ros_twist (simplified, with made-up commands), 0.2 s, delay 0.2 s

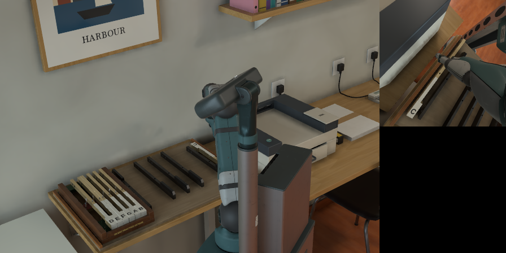R 393 -474 108, 53 -29 -80, -70 39 -60, 32, tips 69 88 87, 32 130 109, 6 139 115. Base. Camera -565 1290 1233, 46 -76 -47, -87 -49 -5

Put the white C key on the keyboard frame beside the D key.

twist: {linear: {x: 0.000, y: -0.002, z: -0.068}, angular: {x: 0.00, y: 0.00, z: 0.00}}
gripper: {position: 0.032}
thumb: {thumb_x: 0.000, thumb_y: 0.000, thumb_z: 0.000}
index: {index_x: 0.000, index_y: 0.000, index_z: 0.000}
middle: {middle_x: 0.000, middle_y: 0.000, middle_z: 0.000}
cmd_vel: {linear: {x: 0.000, y: 0.000}, angular: {z: 0.00}}
